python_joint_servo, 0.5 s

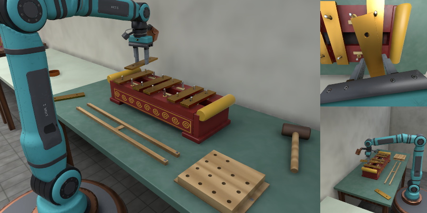R joints -17 -3 103 0 79 1, 604 171 951, 0 0 -100, -29 96 0, 48. Camera -94 -809 1280, 57 70 -43, 76 -65 -3
arm.servo_j([-0.304, -0.045, 1.805, 0.002, 1.376, 0.012])
arm.gripper.move(0.048)

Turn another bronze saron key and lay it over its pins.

arm.servo_j([-0.212, -0.135, 1.924, 0.000, 1.348, 0.146])
arm.gripper.move(0.037)
